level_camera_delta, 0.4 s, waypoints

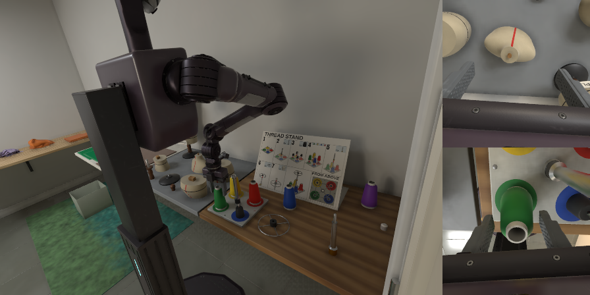R -92 547 848, 0 100 0, 82 0 -57, 60. L -274 353 1285, 0 100 0, -73 0 68, 110. Base. Camera 645, -5 37 93, 99 14 0

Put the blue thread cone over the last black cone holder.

R509448491500500500506 L500500501500500500500 B499500500
